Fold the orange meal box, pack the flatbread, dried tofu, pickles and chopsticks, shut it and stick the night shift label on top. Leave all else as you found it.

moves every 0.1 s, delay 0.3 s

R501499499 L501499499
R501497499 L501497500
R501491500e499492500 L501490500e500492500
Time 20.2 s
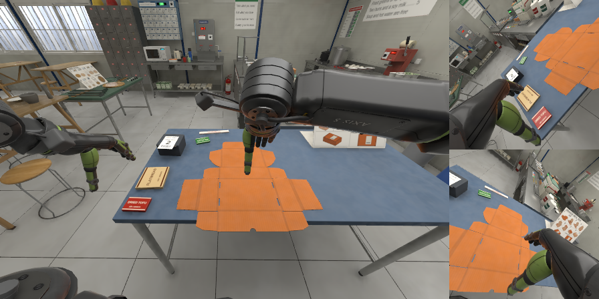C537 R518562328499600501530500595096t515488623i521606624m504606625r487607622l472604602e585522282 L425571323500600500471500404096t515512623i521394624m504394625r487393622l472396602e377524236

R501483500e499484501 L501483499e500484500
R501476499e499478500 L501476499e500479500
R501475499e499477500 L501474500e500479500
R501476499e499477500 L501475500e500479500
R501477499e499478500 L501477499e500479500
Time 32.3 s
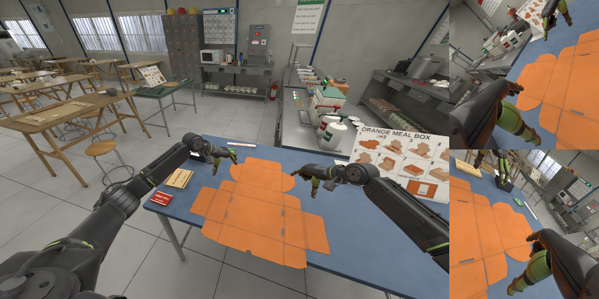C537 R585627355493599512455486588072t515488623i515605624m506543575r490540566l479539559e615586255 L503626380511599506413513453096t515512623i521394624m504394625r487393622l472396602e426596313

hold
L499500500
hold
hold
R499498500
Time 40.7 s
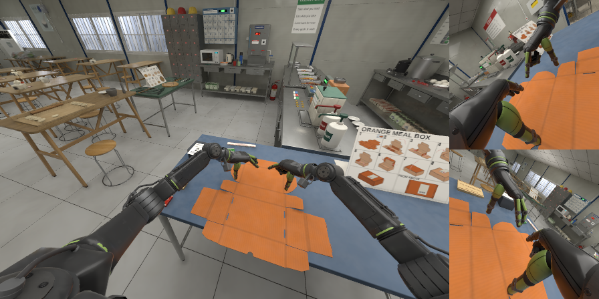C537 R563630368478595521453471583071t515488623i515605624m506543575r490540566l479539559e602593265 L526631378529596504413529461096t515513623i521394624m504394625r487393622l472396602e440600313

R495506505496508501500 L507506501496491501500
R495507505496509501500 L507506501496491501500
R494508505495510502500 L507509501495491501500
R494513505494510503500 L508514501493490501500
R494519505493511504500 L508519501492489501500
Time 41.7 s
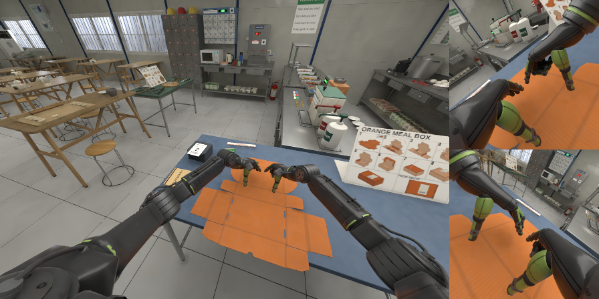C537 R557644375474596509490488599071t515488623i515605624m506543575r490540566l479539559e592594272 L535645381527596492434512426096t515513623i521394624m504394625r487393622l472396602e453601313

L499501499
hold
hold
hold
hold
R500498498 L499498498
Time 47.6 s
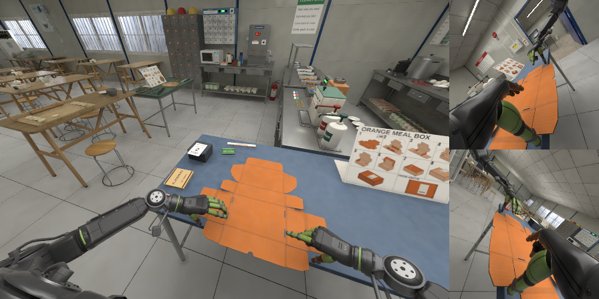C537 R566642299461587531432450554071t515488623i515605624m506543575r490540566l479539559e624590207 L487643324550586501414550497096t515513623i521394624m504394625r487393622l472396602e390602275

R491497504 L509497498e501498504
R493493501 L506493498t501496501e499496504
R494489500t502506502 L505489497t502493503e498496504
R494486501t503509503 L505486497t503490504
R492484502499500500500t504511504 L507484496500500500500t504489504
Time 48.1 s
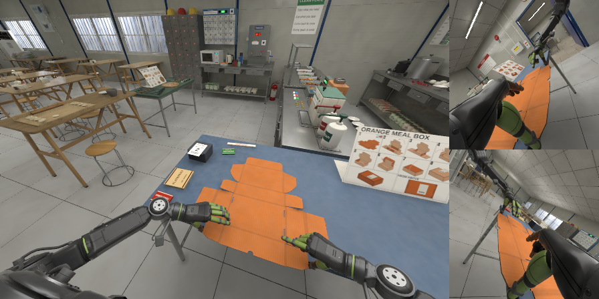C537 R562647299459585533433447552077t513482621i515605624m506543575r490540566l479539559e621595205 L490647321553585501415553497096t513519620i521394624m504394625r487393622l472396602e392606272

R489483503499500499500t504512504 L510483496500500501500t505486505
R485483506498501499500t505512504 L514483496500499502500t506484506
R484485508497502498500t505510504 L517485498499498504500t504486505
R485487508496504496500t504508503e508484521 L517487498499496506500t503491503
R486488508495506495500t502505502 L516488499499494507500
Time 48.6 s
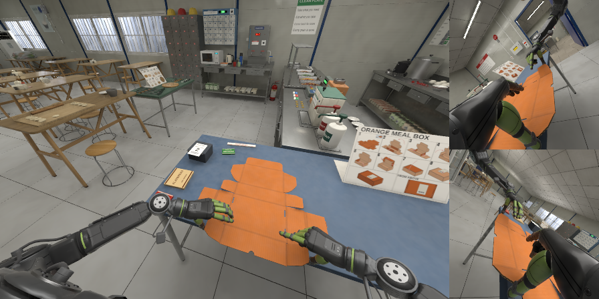C537 R559639300461586532432450553073t514486622i515605624m506543575r490540566l479539559e624591208 L494640320551586502414551498096t514515622i521394624m504394625r487393622l472396602e391603275

R487490507496507495500 L515490499499492507500t500498501
R486492507496508496500t499500500 L514492499499491506500t499501500
R488493508496510497500t499498499 L513493500499490505500t499502499
R491494508496511498500t499497499 L512495501498490504500t499503499
R494497508495510499500t499497499 L510497502497490503500t499504499
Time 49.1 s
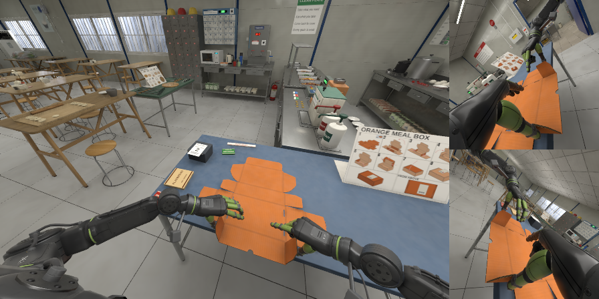C537 R552634304471592528434460563065t518494625i515605624m506543575r490540566l479539559e627584217 L502634319540592505409540488096t517505625i521394624m504394625r487393622l472396602e393600283

R494499508495510500500t499498499 L509498503496490503500t499503499
R494499507495510500500t499498499 L509499503495490503500t500502499
R494500507494510500500 L509500503495490503500t500501500
R495502507494510501500 L508502502495490502500
R495502507494510501500t501501500 L508502502494490502500
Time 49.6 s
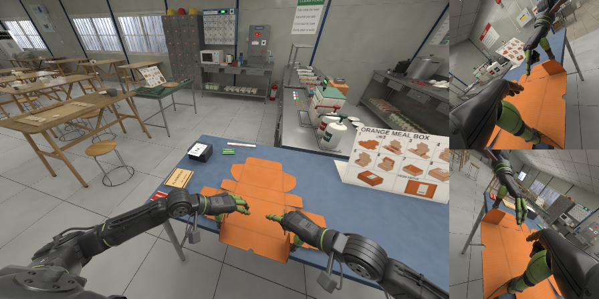C537 R548632309478594524447468578071t515489623i515605624m506543575r490540566l479539559e623593222 L508633321532595506411532469096t515511623i521394624m504394625r487393622l472396602e401608285

R495502507494509501500t501502500 L508503502494491502500
R495503506495509502500t501503500 L507503502495491502500
R495504505496509502500t501503501 L506505501495491502500
R495505504496509502500t501505501 L506505501495491501500t501499500
R495507505495509502500 L507506501495491501500
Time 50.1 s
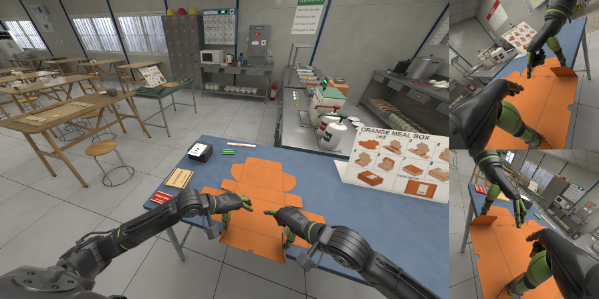C537 R545634313479596517462476590072t515488622i515605624m506543575r490540566l479539559e617601228 L512635323527596501417524450096t515513623i521394624m504394625r487393622l472396602e410615285

R494511506494510503500t502503501 L508511501494490501500
R493516507493511504500 L509516502492489500500t501499500
R494519505495512504500 L507519502493488499500t501498500
R497519503497511504500 L504519502495489499500
R500518501497509503500 L501518501496491499500t501497501
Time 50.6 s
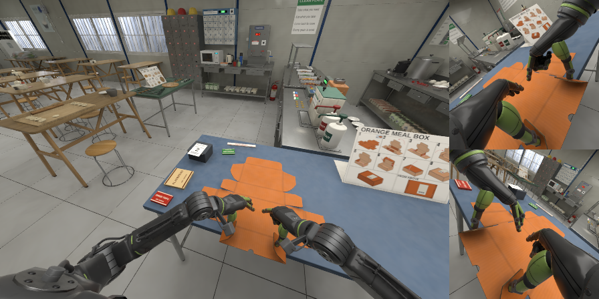C537 R542639317476596511481484597068t516492623i515605624m506543575r490540566l479539559e611608231 L516640323525597495427516433096t515513623i521394624m504394625r487393622l472396602e419620283

R502515501498506502500 L498515502497494499500t500496501
R502508500t499500500 L498508501499497500500t500496501
R501502499500501500500 L499502500t500496501
Lt499497501
Rt497500499
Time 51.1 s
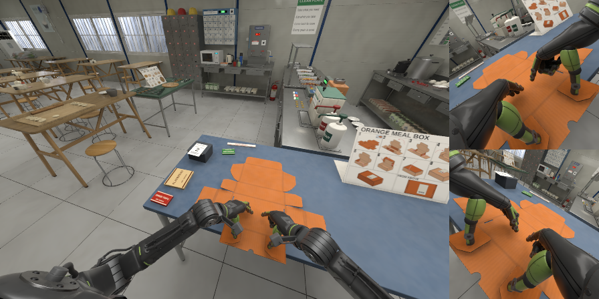C537 R542648318471595509498490599068t518491623i515605624m506543575r490540566l479539559e604615230 L518649325528595490439510421096t517510623i521394624m504394625r487393622l472396602e424625277

Lt498497500
R503494498502498498500t497500500 L497493500503502500500t498498500
R509480494505494494500t496501500 L490478500507506501500
R515467494509486492500 L484467504512514501500t498499500
R520465498511475491500t499500500 L482466509515525501500t499501501
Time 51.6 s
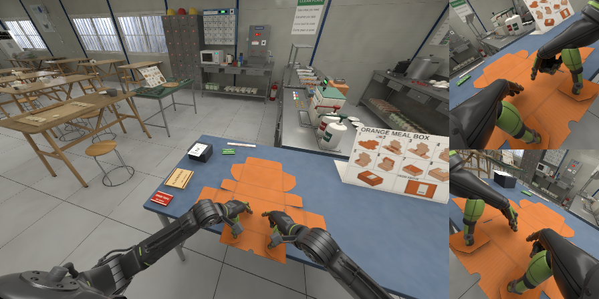C537 R542648318472596509498490600068t517492623i515605624m506543575r490540566l479539559e604615230 L518649325527596491439510421096t517509623i521394624m504394625r487393622l472396602e424625277

R524473507511471491500t501496500 L484473520514529502500t500503500
R530485522508477493500 L488484535510523502500t500504500
R535494533506483495500t501497500 L491493546508518501500
R536496536505485495500 L492496549507516501500
R536498537505485497500 L493497550506515499500
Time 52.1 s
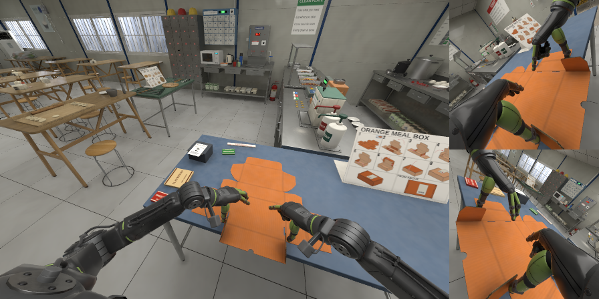C537 R553634320483597517460478589070t514490623i515605624m506543575r490540566l479539559e617600230 L510635333523597503415522452096t515511624i521394624m504394625r487393622l472396602e412614289

R535501539506485501500 L495501550504515495500
R533504539507486505500 L496505550502514492500
R530504536507487506500 L496505547502513491500
R527505532507488506500 L496505542502512491500
R522510524509491508500 L496510532502509488500
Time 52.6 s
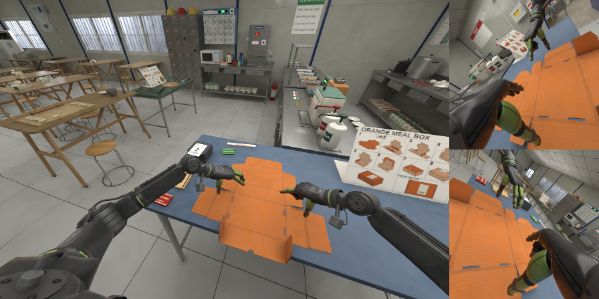C537 R573634340481596521436472572072t515488623i515605624m506543575r490540566l479539559e619591240 L506635360528596505406528480096t515512623i521394624m504394625r487393622l472396602e415603303

R516517515510494511500 L496516521502506485500
R509513505507497508500 L497513509502503489500
R502504500
hold
hold
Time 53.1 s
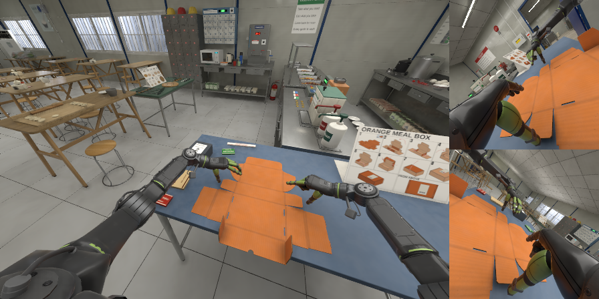C537 R584640353461587530432451554072t515488623i515605624m506543575r490540566l479539559e607597255 L505641378549587501413549497096t515512623i521394624m504394625r487393622l472396602e434602311

hold
hold
R500500500
L500499500
hold
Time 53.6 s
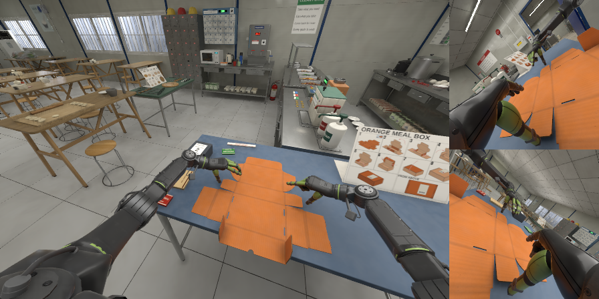C537 R584640354460587531432450553072t515488623i515605624m506543575r490540566l479539559e605598257 L505641378550586501414550498096t515512623i521394624m504394625r487393622l472396602e435602311

L499499499
hold
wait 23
R498506505502500501500 L501506501500499498500
R495513510503499503500 L503513503500498496500
R490509509 L507509500
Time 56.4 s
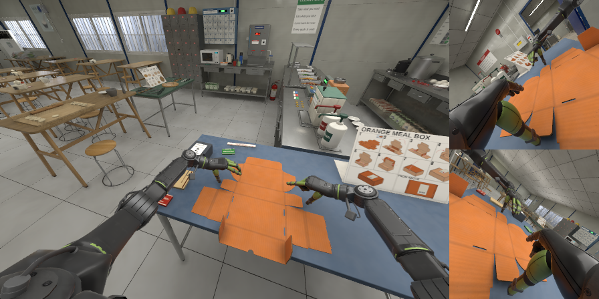C537 R584641354460587530432450553072t515488623i515605624m506543575r490540566l479539559e605598257 L505641378550587501413550498096t515512623i521394624m504394625r487393622l472396602e436602311

R487501505 L510501497
R489496500 L509494494t501499500
R490491497 L508490493
R489487499500500500500t503507503 L509487494500500500500t503493503
R487486502499500499500t505509504 L511487495500500501500t504493503
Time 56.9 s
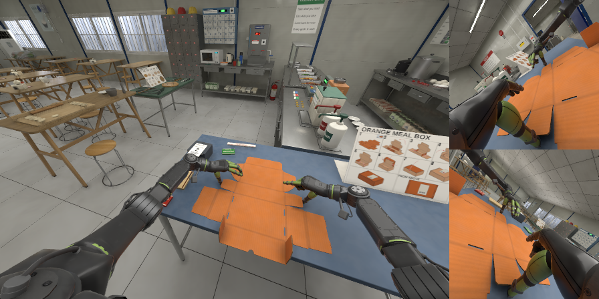C537 R581644358458585532433447552076t514484621i515605624m506543575r490540566l479539559e600599262 L508645379553585502415553496096t514515622i521394624m504394625r487393622l472396602e439603311

R485486505498501498500t505510504 L512487496500499503500t503494503
R483487507498502497500t506512504 L515487497499498504500t503492503
R484487508496504496500t504509503 L517488497499496506500
R484488508495507495500t503507502 L519489498499493508500
R484489509495510494500t501504501 L519490499499490508500t501496501
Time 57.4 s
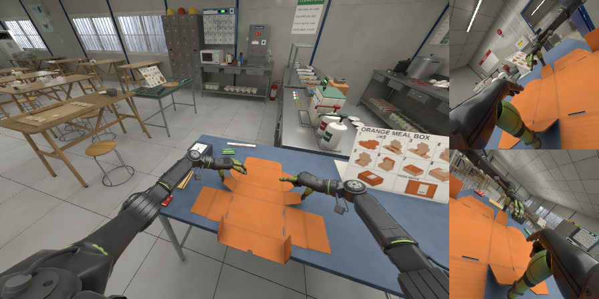C537 R576638359461587531431450553075t514485622i515605624m506543575r490540566l479539559e602598261 L512639378550586503414550496096t515515622i521394624m504394625r487393622l472396602e437603311

R485490510495512495500t500502501 L518490500499488507500t500498500
R488493508496512497500t499500500e504490505 L514493500498489505500
R491496507496510499500t499499500 L511496501496490503500t500501500
R493498507495509500500t499498499 L510498501496490503500t500501500
R493498507494509500500 L510498502496491503500t500501500
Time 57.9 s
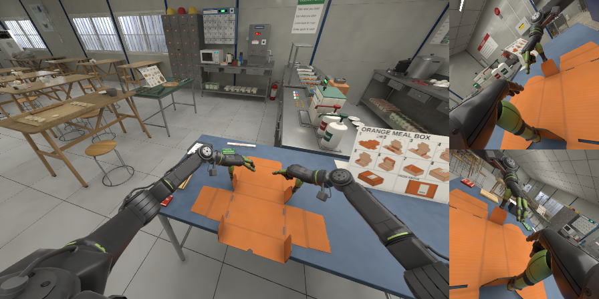C537 R568633364473593527436462567067t518493624i515605624m506543575r490540566l479539559e604594262 L522634377537593507409538482096t516508624i521394624m504394625r487393622l472396602e437601312

R494499507494510501500t500499499 L509500502495491503500
R494501506494510501500t500499500 L508501502494490503500t500500499
R494502506494510501500t500499500 L507502502494490502500
R495502506494510502500 L508502502494490502500
R495503505495509502500t501501500 L507503502495490502500t501499500
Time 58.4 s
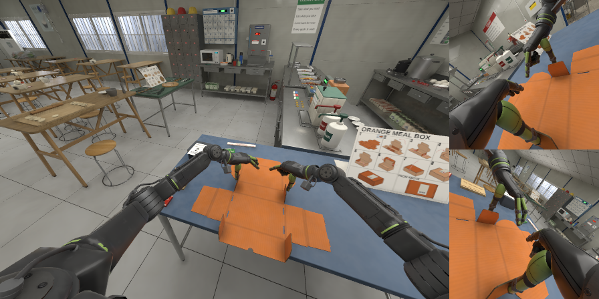C537 R565633368478595521450470581070t515489623i515605624m506543575r490540566l479539559e604590266 L527634379530595505412530463096t515512623i521394624m504394625r487393622l472396602e441600314

R495504505496509501500 L506504502495491501500t502497501
R495505504496509501500 L506505501495492501500t502496502
R495505504495509502500t501501500 L507506501495491501500t501495502
R494510506494510503500t501502500 L508510501494490501500
R493515507493512504500t501503500 L509515501492489500500t500498500
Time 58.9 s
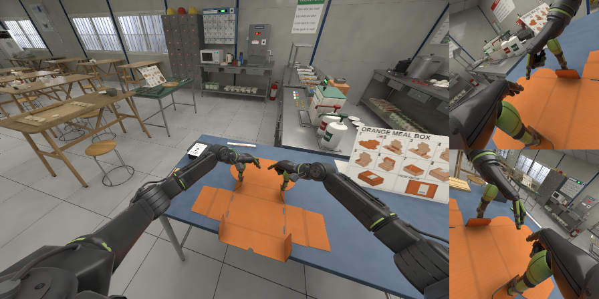C537 R563635372479596515466478591072t515487623i515605624m506543575r490540566l479539559e601588270 L531636380526596500420522444096t515512622i521394624m504394625r487393622l472396602e445599315

R494518505494512505500t501504501 L507518502493488499500
R497519503497511504500 L505519501495489499500e510503498
R500518501498509503500 L501518501496491499500
R502516499498507502500 L498515502497493500500
R502509499 L498509500499496500500
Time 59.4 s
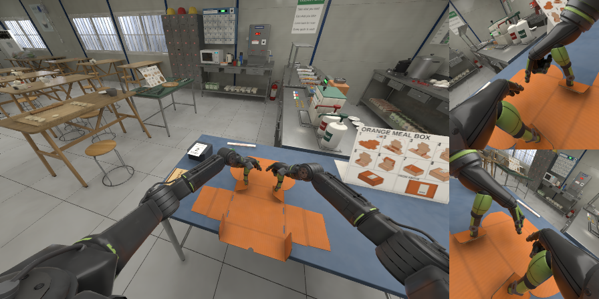C537 R559642375474596509486487598070t515490622i515605624m506543575r490540566l479539559e595590274 L535643381526596493432513428096t516508624i521394624m504394625r487393622l472396602e452599314

hold
hold
Rt498501500 L499502499
hold
R502496495502498498500 L496495497502502500500
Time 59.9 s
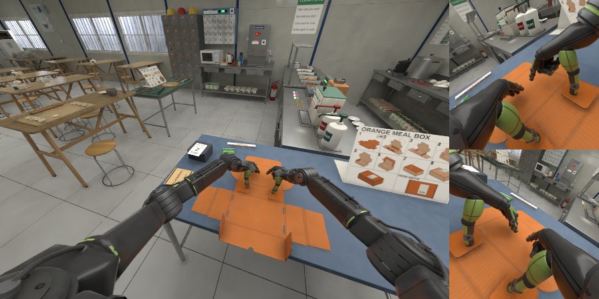C537 R560648376472596509497490599068t517491623i515605624m506543575r490540566l479539559e592592275 L536649382528596491440510420096t516508623i521394624m504394625r487393622l472396602e455600314

R507481489505494495500e521492490 L488480495507506501500
R511467480509486492500 L480467490512514502500t499500500
R512463469512475491500 L472464481515525501500t499501500
R514471462512472492500t500497500 L466471476515528500500t499504500
R521483460510479494500t500496500 L459483479512521500500
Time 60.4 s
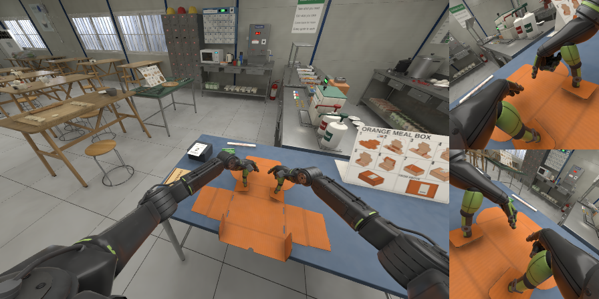C537 R562643373476596511490486599068t515492623i515605624m506543575r490540566l479539559e596590272 L532644381526596496435514425096t516508623i521394624m504394625r487393622l472396602e450600313

R526491460508485496500 L456492483509515499500
R529494460507488497500 L454495484507512498500t500501500
R532497461507490498500 L452498485506510497500
R537503462507493501500 L448504489505507495500
R541508463507495504500 L445509493503505493500
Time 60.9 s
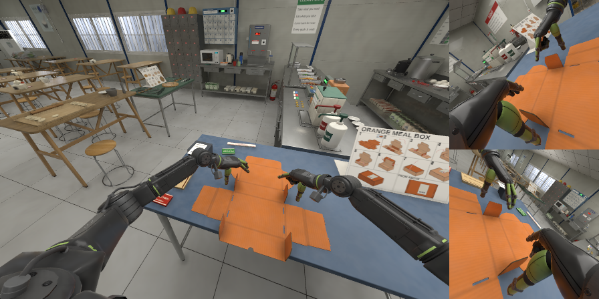C537 R573633354483596522452473583072t515488623i515605624m506543575r490540566l479539559e615587254 L512633372526596508413527460096t515512623i521394624m504394625r487393622l472396602e425600310

R543510464506496505500 L444511495502504492500
R537513470506497506500e503508469 L452513496502503492500
R524517480507498506500 L469517497502501491500
R512516489506499504500 L484516498502500493500
R504509495 L494509499501500497500e500504495
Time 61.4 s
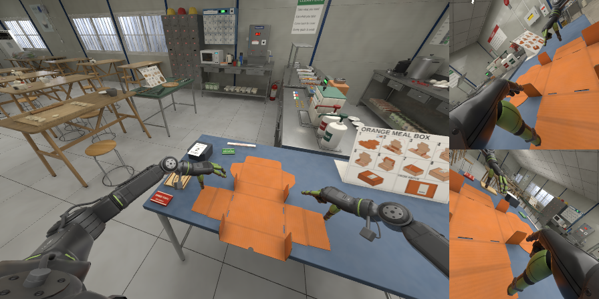C537 R594636334477592532445461573071t515488623i515605624m506543575r490540566l479539559e623589231 L484637368538592512413540472096t515512623i521394624m504394625r487393622l472396602e404600297

hold
R500498500500500500500
R499498499
hold
hold
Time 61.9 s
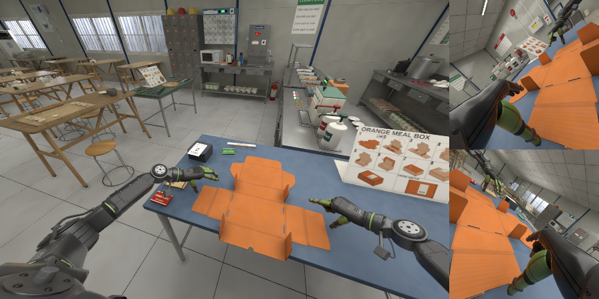C537 R599641330472588537446453570071t515488623i515605624m506543575r490540566l479539559e622594225 L478642367545588514416547473096t515512623i521394624m504394625r487393622l472396602e402604291

L500498498
hold
hold
hold
hold
hold
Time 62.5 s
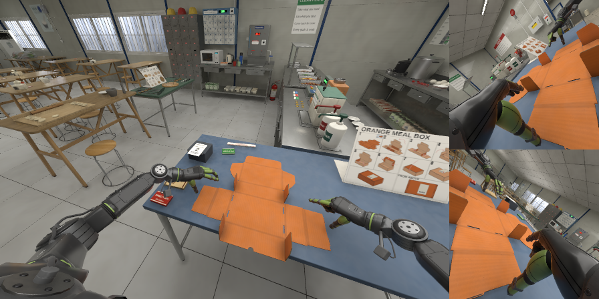C537 R599641330472588537446453570071t515488623i515605624m506543575r490540566l479539559e622594225 L478642367545588514416547473096t515512623i521394624m504394625r487393622l472396602e401603291

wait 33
R500507503502500502500 L498507502501500497500
R499513506504500504500 L498513503502499494500
R493511506 L505511500
R488504504 L511504497
R484504503501499500500 L515503494
R484504504 L515503495
R485504503t504506503 L513502495t504495502
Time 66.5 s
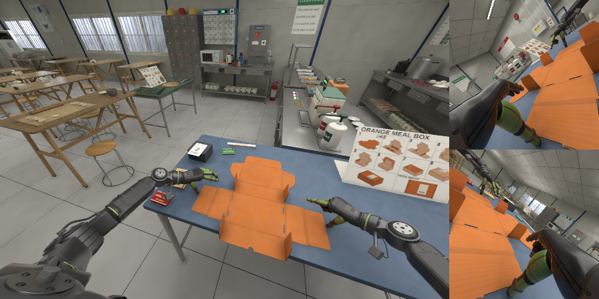C537 R598644333469586540448449568074t514485622i515605624m506543575r490540566l479539559e619598227 L479645368549586516419552473096t514514622i521394624m504394625r487393622l472396602e404607290

R487503502t507510504 L512502495t507492504
R490500501502500503500t510514506 L507499496500500497500t508490504
R492496500t512516507 L505495496t511487506
R493494500t513516506 L504493497500500497500t512485506
R494491500t514519507 L504491497t513482507
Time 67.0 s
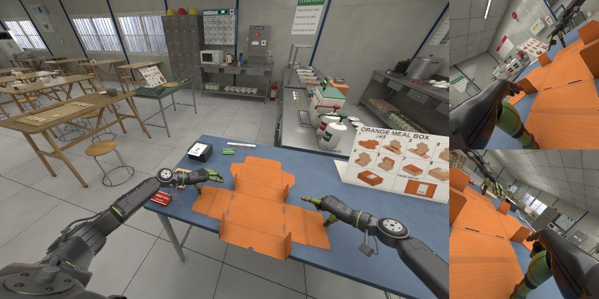C537 R592644335470587540446450568080t508480619i515605624m506543575r490540566l479539559e619598228 L484645367548586516418550474096t508521619i521394624m504394625r487393622l472396602e405607291

R493489500500500502500t515521507 L505489496499500499500t513480507
R491488501498500501500t515522507 L508488496498500501500t515478508
R488486503496501499500t516524508e507486506 L511486496497499503500t515476508
R485484504495501499500t516525507e508483508 L513484496497499504500t516475508
R482484505495501499500t517526507 L517484495497499504500t517474508
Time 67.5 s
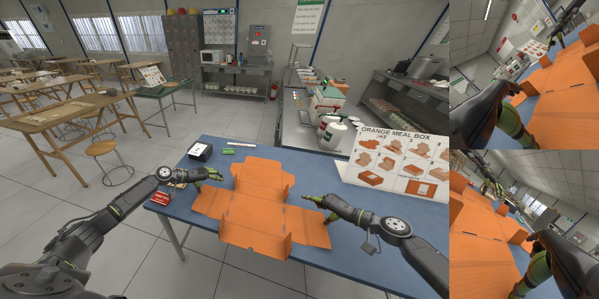C537 R592641335470587540446450568079t510480620i515605624m506543575r490540566l479539559e619597227 L484641366547587516417550475096t510521619i521394624m504394625r487393622l472396602e404606291

R479485506496501499500t517527507 L520486494497499504500t517474507
R475487506t517527507 L522487492t517474506e504493510
R474490505t516527506 L523490491t516475506e505498506
R473494504502500505500t515527506 L524495490499500494500e505505501
R475500503505500506500 L522500490500500492500t510483502e505511496
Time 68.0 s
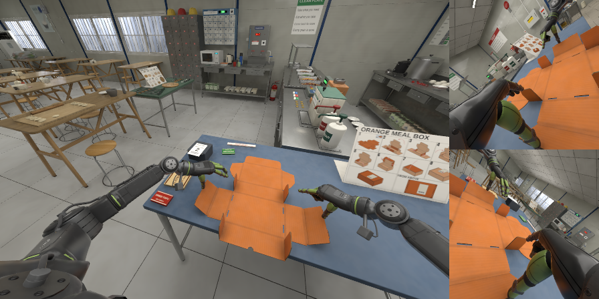C537 R588632338477592532443460572076t514484621i515605624m506543575r490540566l479539559e624588232 L489632366537592514412539473096t514515622i521394624m504394625r487393622l472396602e403599297

R480504502506501507500t506512501 L517502492502499491500t503495500
R486501501507501506500t502499499 L512500494502499491500t500505499
R491499499505500504500t496492499 L506498495t493513498
Rt490482497 L501498496501500498500t489517497
Rt487482497 Lt489515497
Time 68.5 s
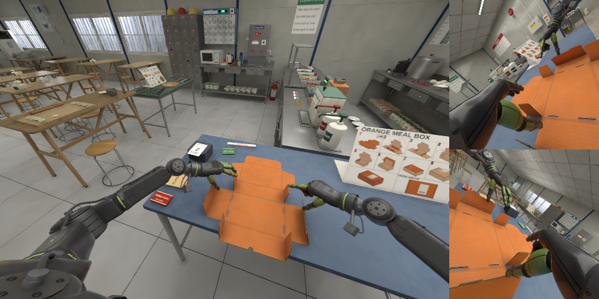C537 R577628339471588537446453570049t529510628i515605624m506543575r490540566l479539559e623588234 L500629362545588514416547473083t528492627i521394624m504394625r487393622l472396602e405600298

Rt490486497 L500499499
R500499500t495493498
R500492498501501501500t498512500i500484502 L499492499500500499500
R499477496502500502500t499515501i500483502 L498477496501500497500
R495472488501496498500i500485501 L507473488502503502500
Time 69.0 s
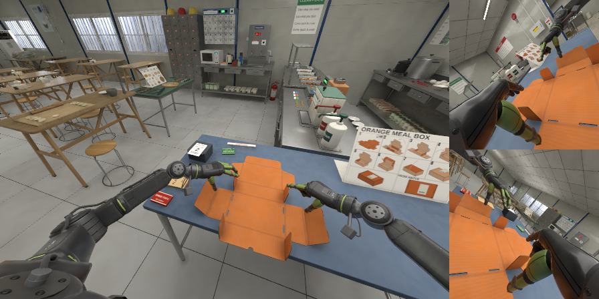C537 R575628340469587539447450568070t516490624i515605624m506543575r490540566l479539559e622591233 L501629361548587515417550474096t516512623i521394624m504394625r487393622l472396602e405602296

R486482476497489491500t500510500i500489500 L527488474501510514500
R481495467493484485500t500512500i500489500e509478501 L542502466500516523500
R480499465492482483500t500513500i500489500 L547506464500518526500
R479499464492482483500t500511500i500489500 L547506464501517527500
R478498463491482483500t500509500i500494500 L546507463501517526500
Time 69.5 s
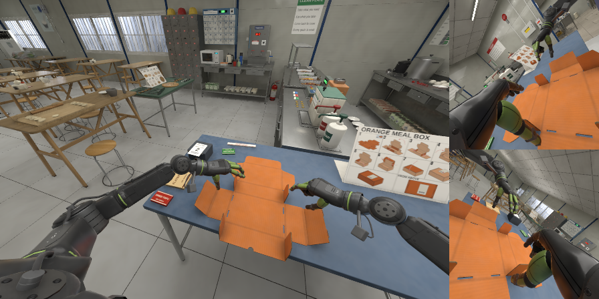C537 R571620332472590535436456563042t515507625i515584626m506543575r490540566l479539559e625585231 L508622353538592512410540483096t515512623i521394624m504394625r487393622l472396602e406598301

R479501464493484485500t500499500i500496500 L536512469501514521500
R481509466496487488500t501510498i502486497m500500498r500501498l500501499 L518523484501508511500
R482515467498489490500t500503499i500495499m500501500r500501500l500501500 L504532495
R481517467498489490500t501514497i501488497m500500498r500501498l500500499 L498536499
R485514474498491492500t500498501i499507501m500500501r500500501l500500501 L498529500
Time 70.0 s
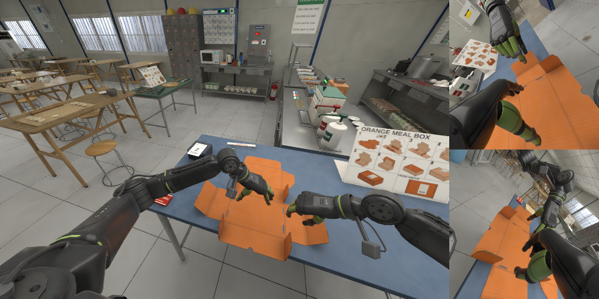C537 R560621312493598516410487542024t515519625i515572626m506543574r490540566l479539559e627577234 L529629336498600508401497512096t515512623i521394624m504394625r487393622l472396602e434593317

R492507487t500497501 L499514500
Ri499508502
L499499499
L499499499
hold
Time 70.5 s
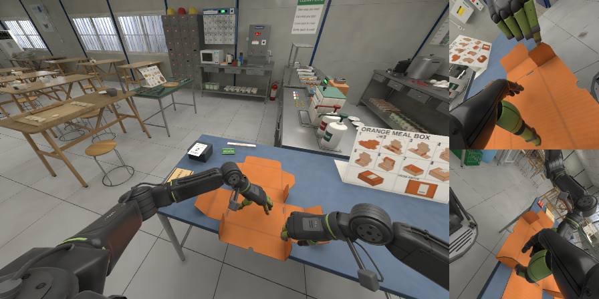C537 R555628300504599513404500530017t515524624i515569625m507543574r490540566l478539560e627579234 L529643335497600507401496513096t515512623i521394624m504394625r487393622l472396602e437599314

hold
L498499500
R498499499
L499499500
hold
hold
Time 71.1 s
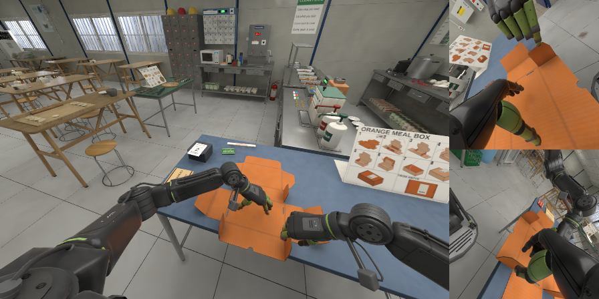C537 R555628301504599513405500530019t515523624i515571626m507543574r490540566l478539560e626579234 L529643336497600508401496513096t515512623i521394624m504394625r487393622l472396602e436599314

R499512499t500505500i500494500e499502501 L499513499
R498524499 L498526499
R498523499t500505500i500493500 L498526499
R498515500t500504500i501493500 L499517500
R499509499t500504500i501493500 L500511499
R499506499t500504500i501493500 L498512498
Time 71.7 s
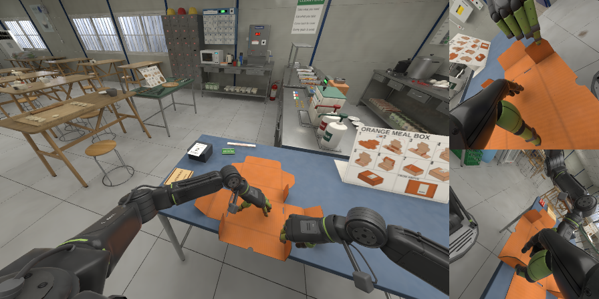C537 R554634300504599513405500530014t515526624i515567626m507543574r490540566l478539560e626580234 L528649336497600507401496513096t515512623i521394624m504394625r487393622l472396602e436601313

R500503501t500504500i501493500 L498514499
Rt500504500i501493500 L498515499m500497502
R501500500t500504500i501494499 L497515498m499496502
Rt500505500i500496499
Rt500505500 Lm499495502
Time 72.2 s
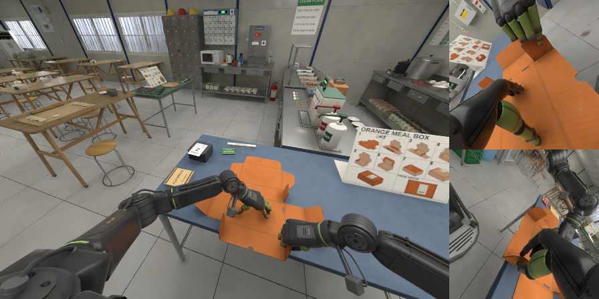C537 R554639301504599513404500530003t515532624i516557626m506543574r490540566l478539560e626583235 L530652337501600508401500513096t515512623i521394624m505396624r487393622l472396602e437603312

Rt500504499i500496499 Lm499494502
Rt501512495i503485494m500500498r500500498l501500498
Rt502520491i504476489m500500497r500500497 Lm499493502
R501500502t502523490i504475487m500500497l501500497 L498515499t500499500
R502500502t503524489m500500497r500500497 Lm498492502
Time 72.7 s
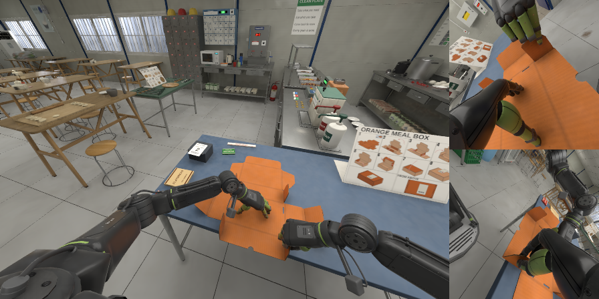C537 R554639301504599513404500530000t515537625i516552626m506543574r490540566l478539560e626583235 L530652337503600509401501513096t515513623i521394624m504396624r487393622l472396602e436603312

Rm500500497r500500497l501500498 Lm498491501
Rt503524490m500500497r500500497l501500498
Rm500500497r500500497l500500498 Lt500499501m498491500
Lm498491500
Rm500500497r500501497l500500498 Lm498490500
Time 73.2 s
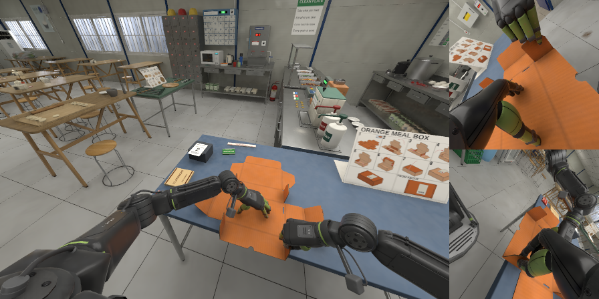C537 R555639301504599513404500530000t515538624i517549625m507543570r490540562l479540556e626583235 L530652337503600509401502513096t515512623i521394624m504396626r487393622l472396602e436603312

R503496506 Lt500499500
R504491512498500501500m500500497r500501498l500501498
R505490517497500501500 Lm499493500
R506491520497500501500 Lt500500501m500498500
R506492522497500501500m500501499r500501499l500501499 Lm502503501
